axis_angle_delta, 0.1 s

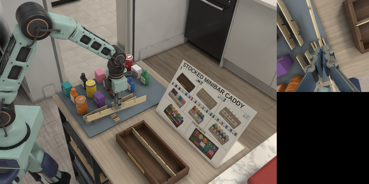R 428 239 998, 0 0 -100, 51 -86 0, 2. Base. Camera 541 -671 1909, -1 74 -67, 100 4 2

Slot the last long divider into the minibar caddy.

position: 1.6 -2.7 0.4; rotation: 0.00 0.05 -1.00 9.5; gripper: 0.0
base: 0.0 0.0 0.0
